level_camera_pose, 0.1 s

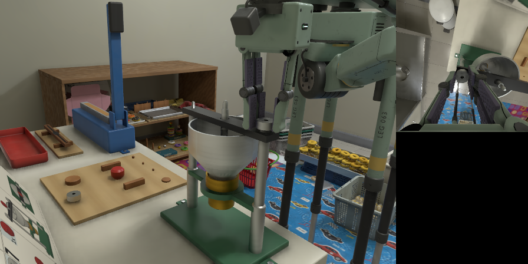R 99 120 439, 1 100 0, -78 1 62, 26. Camera 1158, 0 31 95, 100 -1 0
R525530360501600500422501562026

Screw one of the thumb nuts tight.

R524530361501600501461500592012
